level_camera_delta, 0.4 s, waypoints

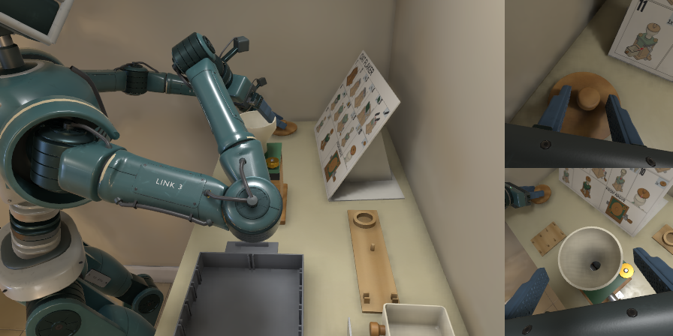R -39 346 806, 38 77 52, 80 1 -60, 110. L 52 584 1248, 77 62 14, 17 0 -98, 46. Base. Camera 618, -4 52 85, 100 8 0

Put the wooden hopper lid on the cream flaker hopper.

R500500500 L504504501500500500500 B500500500
